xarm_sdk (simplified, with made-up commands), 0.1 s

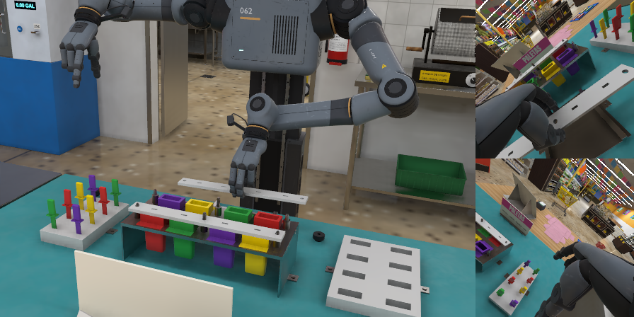R 462 -392 370, 0 0 -100, 100 0 0, 71, tips 17 -13 122, 29 105 124, 6 44 75, -13 40 67. L 385 -1 95, 0 0 -100, -100 8 0, 30, tips 16 -22 123, 25 -69 125, 6 -69 125, -13 -42 57. Base. Camera 1538 260 622, -91 -22 -35, -25 97 4
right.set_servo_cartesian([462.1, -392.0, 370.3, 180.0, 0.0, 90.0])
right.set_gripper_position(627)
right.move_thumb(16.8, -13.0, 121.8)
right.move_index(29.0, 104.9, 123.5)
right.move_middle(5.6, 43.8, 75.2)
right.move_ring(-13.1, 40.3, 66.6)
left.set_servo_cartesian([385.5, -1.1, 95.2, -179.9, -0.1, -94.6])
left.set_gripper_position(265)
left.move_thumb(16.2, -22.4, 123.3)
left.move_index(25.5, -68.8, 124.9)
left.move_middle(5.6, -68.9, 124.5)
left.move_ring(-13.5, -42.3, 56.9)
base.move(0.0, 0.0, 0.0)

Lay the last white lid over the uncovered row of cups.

right.set_servo_cartesian([462.6, -392.2, 370.0, 180.0, 0.0, 90.0])
right.set_gripper_position(628)
right.move_thumb(16.8, -12.7, 121.9)
right.move_index(29.1, 105.0, 123.5)
right.move_middle(5.6, 43.6, 75.7)
right.move_ring(-13.0, 40.3, 66.4)
left.set_servo_cartesian([427.2, -4.7, 133.1, -180.0, 0.0, -94.7])
left.set_gripper_position(135)
left.move_thumb(19.5, -50.3, 114.5)
left.move_index(24.5, -53.2, 120.7)
left.move_middle(5.6, -54.3, 118.8)
left.move_ring(-13.3, -41.5, 57.3)
